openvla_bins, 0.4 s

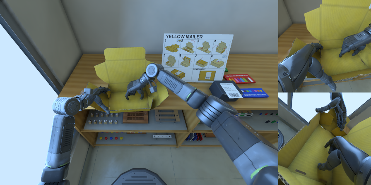R -28 35 706, -1 65 76, -100 3 -4, 46, tips 13 4 124, 14 86 126, 6 44 72, -10 41 64, -21 40 58. L -164 43 640, 62 40 67, 20 75 -63, 96, tips 18 32 111, 23 -117 118, 2 -123 116, -12 -120 114, -28 -115 94. Base. Head 0 47. Camera 571, 0 -66 -75

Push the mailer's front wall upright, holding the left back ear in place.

128 128 128 128 128 128 126 128 128 128 128 128 128 128 128 128 128 128 128 128 128 128 126 120 131 126 127 126 255 129 131 125 128 132 130 128 126 126 128 134 132 128 131 130 128 128 128 128 128
